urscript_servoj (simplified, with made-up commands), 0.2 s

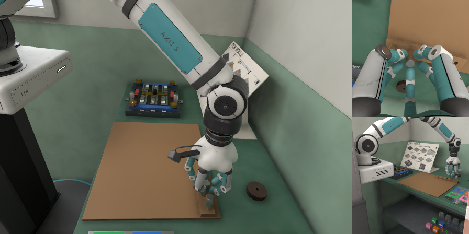R joints 15 52 77 0 51 -75, 683 -162 70, 0 0 -100, 50 86 0, 29, tips 0 -22 146, 21 -7 146, 13 18 147, -14 19 147, -21 -7 146. Torso joints 707. Base. Camera 601 -517 502, -3 83 -56, 99 9 8
servoj([0.2562, 0.8997, 1.3417, 0.0010, 0.8981, -1.3008])
rq_move(208)
set_thumb([0.000, -0.022, 0.146])
set_index([0.021, -0.007, 0.146])
set_middle([0.013, 0.018, 0.147])
set_ring([-0.014, 0.019, 0.147])
set_little([-0.021, -0.007, 0.146])
set_torso([0.707])
set_base([0.000, 0.000, 0.0000])

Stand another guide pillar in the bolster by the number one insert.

servoj([0.2558, 0.9128, 1.3409, 0.0009, 0.8862, -1.3001])
set_middle([0.013, 0.018, 0.146])
set_ring([-0.014, 0.018, 0.146])
